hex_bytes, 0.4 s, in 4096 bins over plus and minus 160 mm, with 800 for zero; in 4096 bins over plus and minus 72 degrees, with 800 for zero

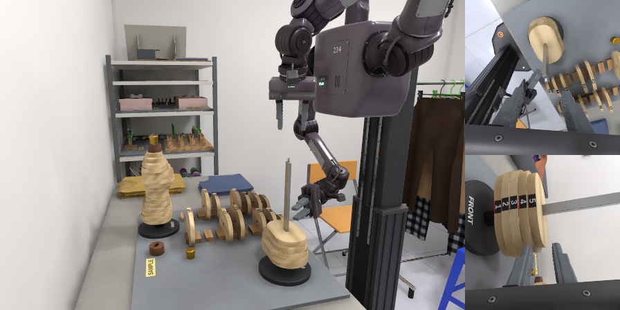R 211 424 967, -69 15 -71, -17 -98 -4, 25. L 155 112 816, 7 97 23, -96 0 28, 49. Base. Camera 580, 0 23 97, 100 0 0

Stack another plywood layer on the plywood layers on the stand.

4A182F6769857FB8EDC6B7FB80A8028008008008E0800800800
